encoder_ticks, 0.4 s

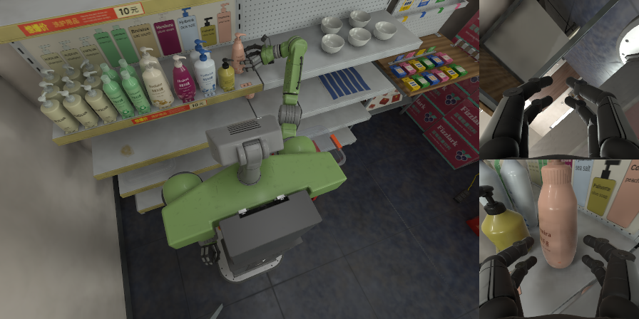R joints 27 49 47 35 114 -127 84, 690 -248 1112, 48 78 -39, 85 -52 0, 77, tips 18 -47 146, 18 46 146, -18 47 147, -18 -47 146. L joints 1 -19 8 46 108 151 -112, -67 234 452, -97 14 -19, 4 -71 -71, 20, tips 18 18 146, 18 -18 147, -18 -18 147, -18 18 147. Torso joints 515. Base. Camera -208 117 1863, 44 -16 -88, -35 -94 0
2353,2603,2581,2443,3345,607,3005,77,18,-47,146,18,46,146,-18,47,147,-18,-47,146,2061,1836,2134,2576,3272,3763,771,20,18,18,146,18,-18,147,-18,-18,147,-18,18,147,515,0,0,2048

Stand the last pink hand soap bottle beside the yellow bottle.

2479,2503,2700,2460,3497,503,3079,77,18,-47,146,18,47,146,-18,47,147,-18,-47,146,2061,1835,2134,2577,3272,3763,771,19,18,18,146,18,-17,146,-18,-18,147,-18,18,146,515,0,0,2048
